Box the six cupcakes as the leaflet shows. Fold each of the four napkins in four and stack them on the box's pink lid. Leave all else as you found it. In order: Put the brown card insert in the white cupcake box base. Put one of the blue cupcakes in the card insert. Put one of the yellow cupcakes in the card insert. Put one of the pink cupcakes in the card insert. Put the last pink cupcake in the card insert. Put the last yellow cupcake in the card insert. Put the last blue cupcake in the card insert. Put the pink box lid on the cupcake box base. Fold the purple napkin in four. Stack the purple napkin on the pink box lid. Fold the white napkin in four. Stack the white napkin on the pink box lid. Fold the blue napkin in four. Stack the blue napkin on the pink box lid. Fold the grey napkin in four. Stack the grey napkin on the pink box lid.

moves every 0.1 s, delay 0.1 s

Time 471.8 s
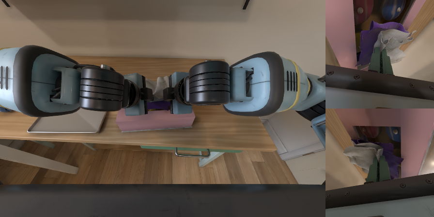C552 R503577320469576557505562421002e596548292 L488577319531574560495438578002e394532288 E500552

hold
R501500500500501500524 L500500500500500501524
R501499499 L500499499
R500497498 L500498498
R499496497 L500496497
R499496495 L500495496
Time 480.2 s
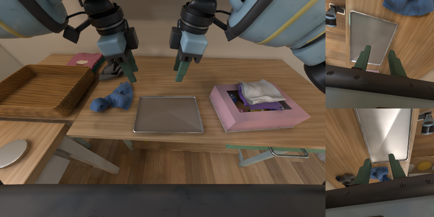C552 R512555324486599508504509400040e587528294 L476555323514599509497491600040e400518288 E500552

hold
hold
hold
L496501501
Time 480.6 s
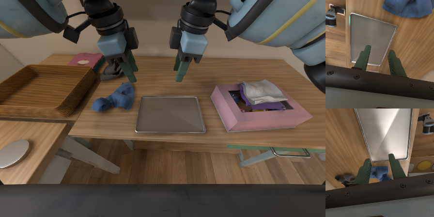C552 R511555324486599508504509400040e587528294 L476555323514599509497491600040e400518288 E500552

L491502503499499501500
L483503506498498502500
L477504509498497502500
L471505512498496503500
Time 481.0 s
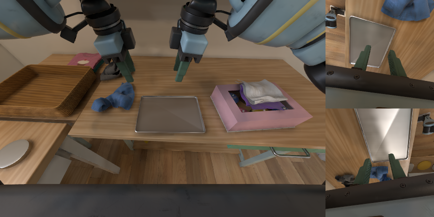C552 R511555324486599508504509400040e587528294 L471556325512599508495493600040e397520287 E500552

L467506513498496504500
L466506513497496504500e488501493
L466506513497496504500
L466505513498496504500
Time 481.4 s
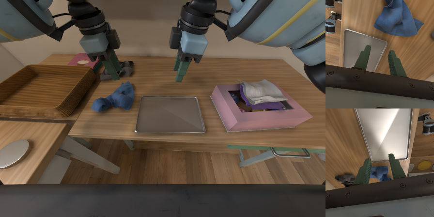C552 R511555324486599508504509400040e587528294 L457559331507600504490496599040e392521284 E500552

L466506512498496503500
L470505511498497503500
L474504510498497503500
L482503507498498502500
